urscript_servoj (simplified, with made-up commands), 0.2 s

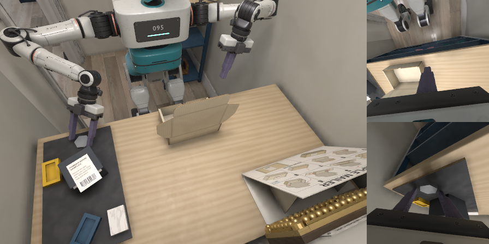R joints 112 73 -121 128 -133 83 -81, 476 -419 31, 52 -42 -74, 63 78 0, 73. L joints 116 65 -88 118 -69 91 -125, 397 229 163, 16 -21 -96, 5 98 -20, 0. Torso joints 227. Base. Camera 938 -168 751, -50 21 -84, 31 95 6
right: servoj([1.9572, 1.2816, -2.1070, 2.2400, -2.3254, 1.4557, -1.4077])
right: rq_move(109)
left: servoj([2.0236, 1.1317, -1.5334, 2.0667, -1.2003, 1.5942, -2.1833])
left: rq_move(255)
set_torso([0.227])
set_base([0.000, 0.000, 0.0000])

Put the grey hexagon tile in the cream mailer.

right: servoj([1.9487, 1.2873, -2.1121, 2.2408, -2.3377, 1.4424, -1.4116])
set_base([0.000, 0.000, 0.0002])
